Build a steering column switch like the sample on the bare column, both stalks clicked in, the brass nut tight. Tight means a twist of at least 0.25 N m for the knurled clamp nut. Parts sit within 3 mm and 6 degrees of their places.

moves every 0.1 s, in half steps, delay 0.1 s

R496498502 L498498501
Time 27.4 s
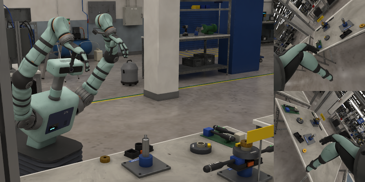C513 R435563631500600500583500444081t513490603i518589604m503590605e369576639 L472562719500600500417500556080t513510603i518411604m503410605e458570783

R498498501
hold
R499498503e498498492 L499498503e509496504
Re492492486 L499500503e514492509
R496498502e490490485 Le515490510
Re491492484 Le514490509
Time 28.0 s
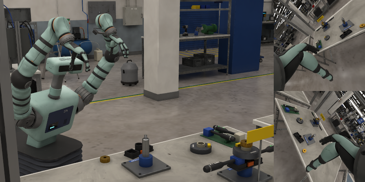C513 R435563631500600500583500444081t513490603i518589604m503590605e368574638 L472562718500600500417500556080t513510603i518411604m503410605e459569785

Re489488483 Le515486510
Re487484484 Le514482513
R499500503e485482485 Le512480514
Re485482485 L498500501e512480514
R498500501e483480486 Le510478515
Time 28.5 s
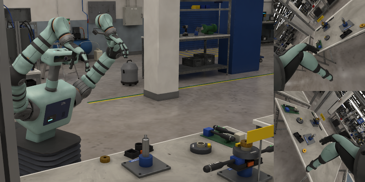C513 R435563631500600500583500444081t513490603i518589604m503590605e363570634 L472562718500600500417500556080t513510603i518411604m503410605e461564789

Re484478488 Le510478515
Re485478490 Le509478513
R498498501e485476492 Le508476514
Re485476492 L499498503e505476513
Re485476494 Le505476513
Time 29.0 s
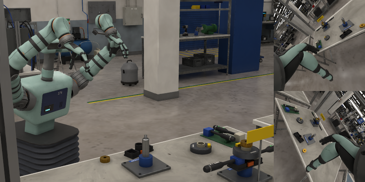C513 R435563631500600500583500444081t513490603i518589604m503590605e356562631 L472562718500600500417500556080t513510603i518411604m503410605e463556796

Re488476495 Le504476512
Re488476495 L498496501e503476510
R498496501e489476497 Le503476510
Re489476497 Le501476511
Re490476499 Le503478510
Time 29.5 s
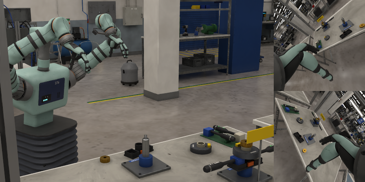C513 R435563631500600500583500444081t513490603i518589604m503590605e352556630 L472562718500600500417500556080t513510603i518411604m503410605e463550799

Re492480498 L497496504e501482506
Re495484498 Le500484504
R498496501e497488499 Le501488502
Re497490499 L498496501e501490502
R497494504 L498494501e502494499
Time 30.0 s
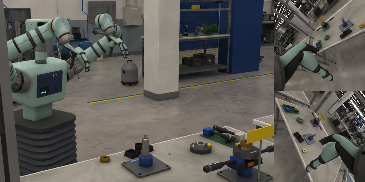C513 R435563631500600500583500444081t513490603i518589604m503590605e349550629 L472562719500600500417500556080t513510603i518411604m503410605e463544801

Le502496499
hold
hold
hold
hold
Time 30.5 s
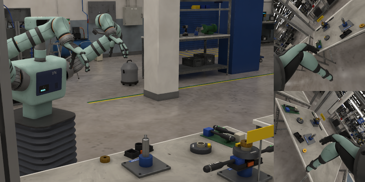C513 R435563631500600500583500444081t513490603i518589604m503590605e349549629 L472562718500600500417500556080t513510603i518411604m503410605e463543802

hold
B504500499
B512499498
B520498497
B527497496
B535496495
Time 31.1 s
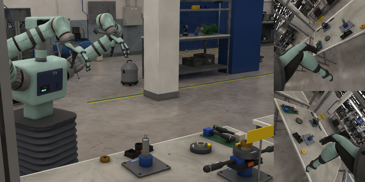C513 R437562628500600500582500443081t513490603i518589604m503590605e352549626 L474561716500600500418500557080t513510603i518411604m503410605e467543798

B542495494
B548494492
B552494492
B556494491
B559493491
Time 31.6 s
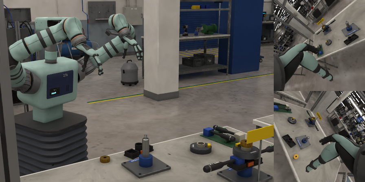C513 R453563609500600500581500441081t513490603i518589604m503590605e367549610 L492562696500600500419500559080t513510603i518411604m503410605e486543779

B561493491
B562493490
B561493490
B560493491
B558493491
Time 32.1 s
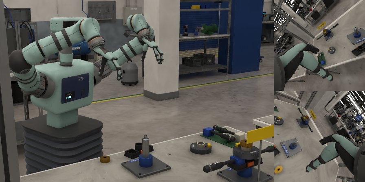C513 R475563580500600500578500438081t513490603i518589604m503590605e391549583 L518562665500600500422500562080t513510603i518411604m503410605e518543746

B554494491
B549495492
B544495494
B538496495
B530497495
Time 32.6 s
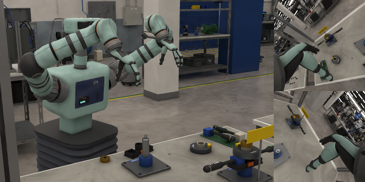C513 R490563560500600500577500436081t513490603i518589604m503590605e403549567 L535562643500600500423500564080t513510603i518411604m503410605e535543728

B523497496
B516498498
B507499499
R496496505
hold
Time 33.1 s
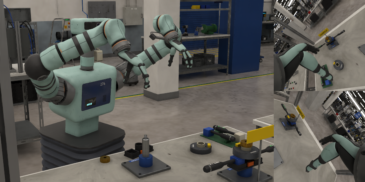C513 R496563551500600500576500435081t513490603i518589604m503590605e410549559 L543562634500600500424500565080t513510603i518411604m503410605e543543718

hold
hold
hold
hold
hold
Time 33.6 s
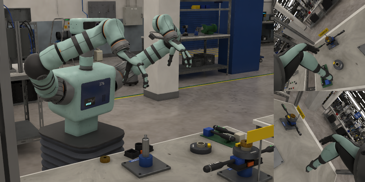C513 R496563551500600500576500435081t513490603i518589604m503590605e410549559 L542562634500600500424500565080t513510603i518411604m503410605e543543718

hold
R497518529500490500500t500501500i500499500m500499500 L510518518500488500500t500499500i500501500m500501500
R501544552500480500500t500506501i500494501m500493500 L527544529500474500500t500494501i500506501m500507500
R504564571500472500500t500511501i500489501m500488500 L543566538500462500500t500491501i500507501m500512500
R505576586500468500500t500508501i500493501m500489500 L552580545500454500500t500492501i500507501
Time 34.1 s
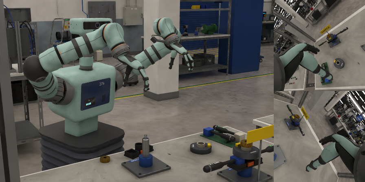C513 R496568556500600500580500441081t513492604i518586605m503587605e409551558 L545567637500600500418500557080t513508604i518414605m503413605e543544721

R504582591500464500500t500506500i500495500m500495500 L554586550500450500500t500494500i500505500m500505500
R501582595502464499500t500504500 L555586552500448500500t500498500i500502500m500501500
R500584593503464501500t501520500i500487500m500494500 L553586551502450499500t500490501i500506501m500504500
R502584592503464501500t500502500i500499500m500499500 L552586549502450499500t500499500i500501500m500501500
R504584591502464499500t500497500 L553588548499450498500t500492500i500504500m500502500
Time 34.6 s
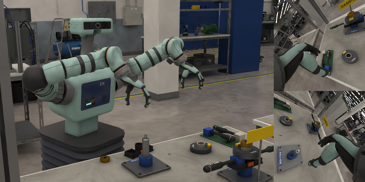C513 R497591581500600499595500470057t513506605i518575606m503576605e409560554 L560591650499600500401499514063t513498605i518422606m503423605e546551729

R504586591500464500500 L553588548499452498500t500503499i500499499m500499500
R504586591501464502500 L553588548502450499500
R502586592503464501500 L552586549502450499500
R503586589502464499500 L550584546500454500500
R502582583502466499500 L546582543500456500500
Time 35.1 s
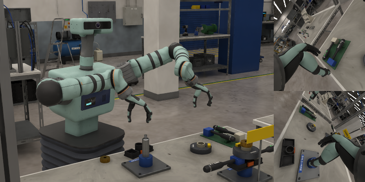C513 R498616606500600500600500504061t513503605i518576606m503576605e422573553 L576617664500600500406500466062t513497604i518423605m503423605e549559730

R500568568502474499500 L537570535499464498500
R499554548500482500500 L525552525501476497500
R498528526500490500500 L509526513502488499500
hold
L496496500499500498500
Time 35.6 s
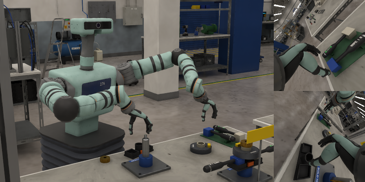C513 R499633622499600500597501526061t513503605i518576606m503577605e433587556 L585634672500600500420500441062t513498604i518423605m503423605e552565727

hold
R497498499 L497496499500500500500
hold
hold
hold
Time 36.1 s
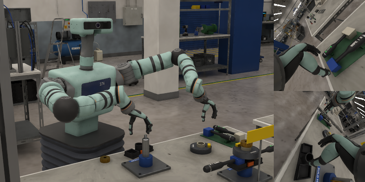C513 R499633622500600500597500526061t513503605i518576606m503577605e433587556 L585634672500600500420500440062t513498604i518423605m503423605e552565727

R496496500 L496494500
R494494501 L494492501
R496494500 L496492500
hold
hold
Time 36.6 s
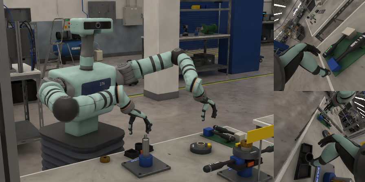C513 R499633622500600500597500526061t513503605i518576606m503577605e433586556 L585634672500600500420500440062t513498604i518423605m503423605e551565727

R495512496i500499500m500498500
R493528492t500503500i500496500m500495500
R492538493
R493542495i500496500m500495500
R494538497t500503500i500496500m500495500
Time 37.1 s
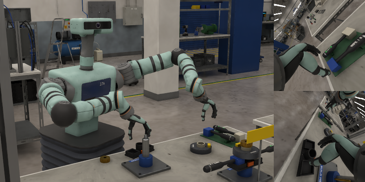C513 R498640621500600500597500526055t513505605i518573606m503572605e431591555 L585634672500600500420500440062t513498604i518423605m503423605e551565727

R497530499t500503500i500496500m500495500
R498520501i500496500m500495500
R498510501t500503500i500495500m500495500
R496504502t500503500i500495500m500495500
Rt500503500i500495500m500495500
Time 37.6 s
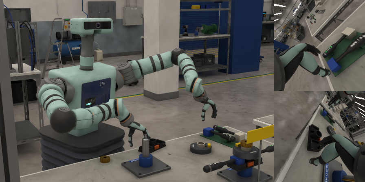C513 R498647620500600500597500526043t513509605i518565606m504564605e430597555 L585634672500600500420500440062t513498604i518423605m503423605e551565727

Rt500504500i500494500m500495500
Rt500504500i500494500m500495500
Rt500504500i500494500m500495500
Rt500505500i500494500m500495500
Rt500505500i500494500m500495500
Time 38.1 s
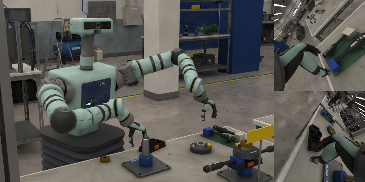C513 R498647620500600500597500526030t513514605i518558606m504557605e430597555 L585634672500600500420500440062t513498604i518423605m503423605e551565727

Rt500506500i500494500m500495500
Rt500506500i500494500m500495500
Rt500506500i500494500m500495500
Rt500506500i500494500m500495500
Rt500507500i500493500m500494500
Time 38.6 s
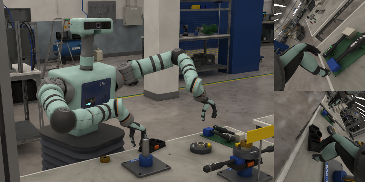C513 R498647620500600500597500526014t513522605i518548606m504549606e430597555 L585634672500600500420500440062t513498604i518423605m503423605e551565727

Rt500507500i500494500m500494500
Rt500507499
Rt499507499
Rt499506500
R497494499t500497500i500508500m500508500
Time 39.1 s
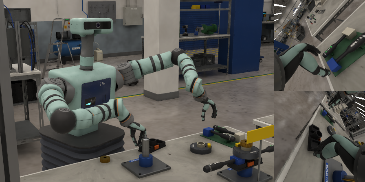C513 R498647620500600500597500526000t513532604i518542605m504542606e430597555 L585634672500600500420500440062t513498604i518423605m503423605e551565727

R497486499t500490500i500513500m500513500
R498478501t500485500i500518500m500517500
R498476501t500482500i500519500m500517500
R498472501t500481500i500518500m500518500
R498468501t500483500i500516500m500516500
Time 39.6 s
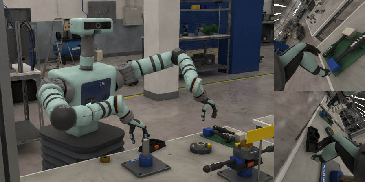C513 R498642620500600500597500526034t513516605i518563606m504563606e430595555 L585634672500600500420500440062t513498604i518423605m503423605e551565727

R502464504500494500500
R510466510500486500500
R517470518500480500500
R522476520500476500500
R523482522502472499500
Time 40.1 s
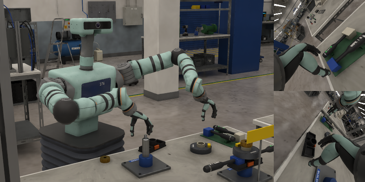C513 R501634623499600500593501537061t512502605i518576606m504576606e433588556 L585634672500600500420500440062t513498604i518423605m503423605e551565727

R523488522502472499500
R522490520499474498500
R522494520499474498500
R519496519500474500500
R518498517500478500500
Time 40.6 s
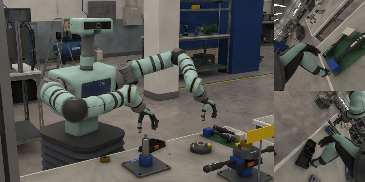C513 R508632629500600500580500560061t512502605i518576606m504576606e440588559 L585634672500600500420500440062t513498604i518423605m503423605e551565727

R515500515502482499500
R511502512502484499500
R510504510500486500500
R507506508499490498500
R503506505499494498500
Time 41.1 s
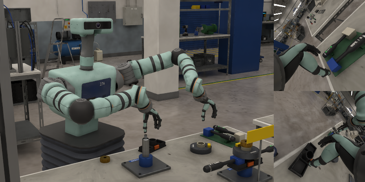C513 R512633632499600500569500572061t512502605i518576606m504576606e446591563 L585634672500600500420500440062t513498604i518423605m503423605e551565727

hold
hold
hold
R496510497t500503500i500497500m500495500
R496526497
R497534499i500496500m500495500
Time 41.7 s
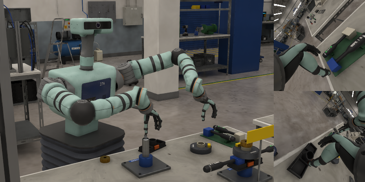C513 R513635633500600500568500573060t512503605i518576606m504575606e446593563 L585634672500600500420500440062t513498604i518423605m503423605e551565727

R497538499t500503500i500496500m500495500
R497534499m500495500
R497526499i500496500m500495500
R496518500t500503500i500496500m500494500
R496510500i500496500m500494500
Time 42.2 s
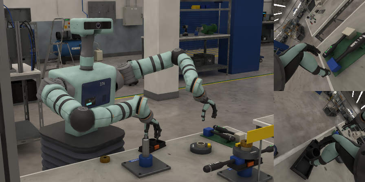C513 R513645632500600500568500573049t513506605i518570606m504566606e446600564 L585634672500600500420500440062t513498604i518423605m503423605e551565727

Rt500503500i500495500m500494500
Rt500503500i500495500m500494500
Rt500504500i500494500m500494500
Rt500504500i500494500m500494500
Rt500505500i500494500m500494500
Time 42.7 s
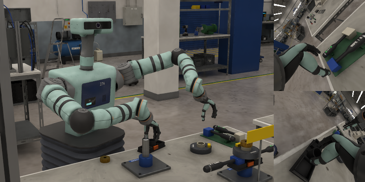C513 R513647632500600500568500573037t513511605i518562606m504558606e445601564 L585634672500600500420500440062t513498604i518423605m503423605e551565727

Rt500501499i500494499m500499499
Ri500493500
hold
Rt500506500i500499500m500497500
Rt501513499i500496498m500496499
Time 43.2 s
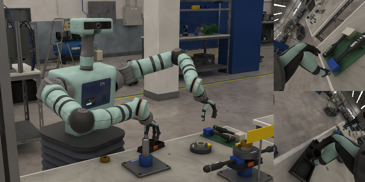C513 R513647632500600500568500573032t513511604i518554606m504556605e445601564 L585634672500600500420500440062t513498604i518423605m503423605e551565727

Rt501515498i500495497m500495498
Ri500494498
Rt501514498i499492498m500493498
hold
Rt500514498
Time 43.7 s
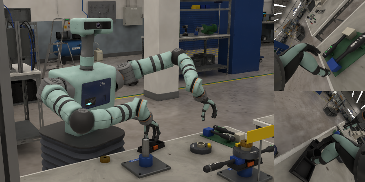C513 R513647632500600500568500573029t513513604i518555605m503555605e445601564 L585634672500600500420500440062t513498604i518423605m503423605e551565727

Rt500511498i500494498m500495498
Rt500504500i500498500m500498500
Rt500499500i500501500m500501500
Rt500499500i500502500m500502500
Rt500499500i500502500m500502500
Rt500498500i500503500m500503500
Rt500495500i500507500m500507500
Rt500491500i500514500m500515500
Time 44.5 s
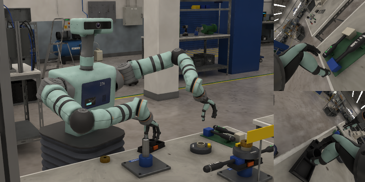C513 R513647632500600500568500573035t513510605i518558605m503558606e445601564 L585634672500600500420500440062t513498604i518423605m503423605e551565727

Rt500489500i500517500m500517500
Rt500493500m501512499
Rt500499500
Rt500502500
hold
hold
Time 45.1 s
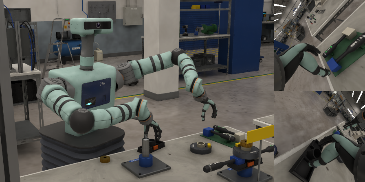C513 R513647632500600500568500573062t513502605i518576606m504576605e445601564 L585634672500600500420500440062t513498604i518423605m503423605e551565727

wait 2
R497492499
R497464499500496500500
R497438499500488500500
R494438497500460500500e508478502
R490452494500434500500e515496510
R491474496502436499500
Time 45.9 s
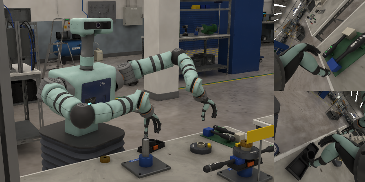C513 R512637632500600499556501583062t513502605i518576606m504576605e446595564 L585634672500600500420500440062t513498604i518423605m503423605e551565727

R494494497502450499500
R495500498500474500500
R495498498500492500500
hold
hold
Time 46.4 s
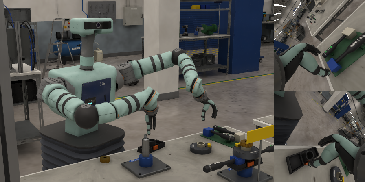C513 R511634631500600500522500598062t513502605i518576606m504576605e449597566 L585634672500600500420500440062t513498604i518423605m503423605e551565727

R498494501498518501500
R500490500498536501500
R497490499500550500500
R496492497502556499500
R497498499502548499500
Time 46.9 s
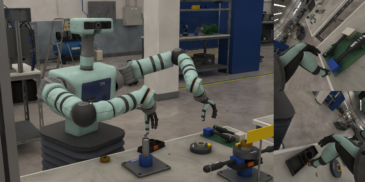C513 R512633631500600499545501589062t513502605i518576606m504576605e447594564 L585634672500600500420500440062t513498604i518423605m503423605e551565727

R497508499500536500500
R497506499500520500500
hold
hold
hold
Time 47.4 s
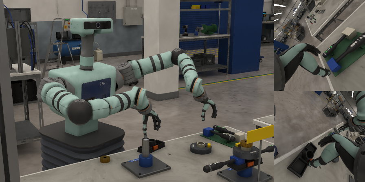C513 R512634631500600500568500573062t513502605i518576606m504576605e444591562 L585634672500600500420500440062t513498604i518423605m503423605e551565727

R496510502t500504500i500496500m500495500
R496526502500502500500
R498534501t500504500i500496500m500495500
R498538501t500504500i500496500m500495500
R497534499t500504500i500496500m500495500
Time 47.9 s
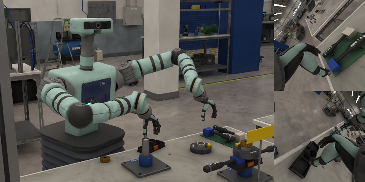C513 R512641631500600500568500573053t513506605i518572606m504571605e444595562 L585634672500600500420500440062t513498604i518423605m503423605e551565727

R497526499t500504500i500496500m500495500
R496518500t500504500i500495500m500495500
R496510502t500504500i500495500m500495500
Rt500504500i500495500m500495500
Rt500504500i500494500m500495500
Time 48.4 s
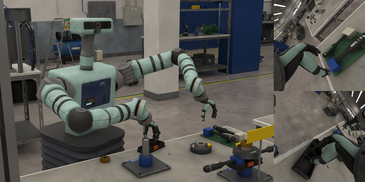C513 R512647631500600500568500573040t513512605i518565606m504563605e444600563 L585634672500600500420500440062t513498604i518423605m503423605e551565727

Rt500504500i500494500m500495500
Rt500504500i500494500m500495500
Rt500502500i500494500m499500500
Rt500503499i500498499m500499499
Rt500510498i500495498m500497499
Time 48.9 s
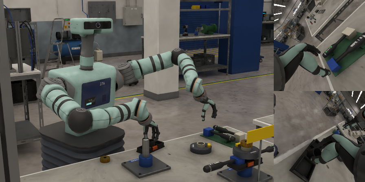C513 R512647631500600500568500573032t513514605i518558606m503559605e444600563 L585634672500600500420500440062t513498604i518423605m503423605e551565727

Rt501516497i500492498m500495499
R497492499t501512498i500493498m500496499
R497472499t501512498i500492498m500495499
R497448499
R495420496500502500500
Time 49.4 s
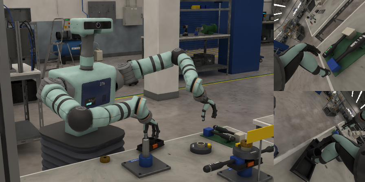C513 R512643631500600500568500573029t513516604i518557605m503558605e444598563 L585634672500600500420500440062t513498604i518423605m503423605e551565727

R495400487t501514497i499492498
R493396470500504500500t501515497i499491498m500495498
R489400451500508500500t501517496i499489497m500494497
R486412432500512500500
R485426417500514500500m500494498
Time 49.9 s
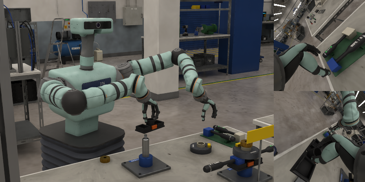C513 R510617622500600500572500569029t513516604i518557605m503558605e440581559 L585634672500600500420500440062t513498604i518423605m503423605e551565727

R484440407500516500500
R482452400500516500500
R482468399500516500500
R483486402498516501500
R487510425498514501500
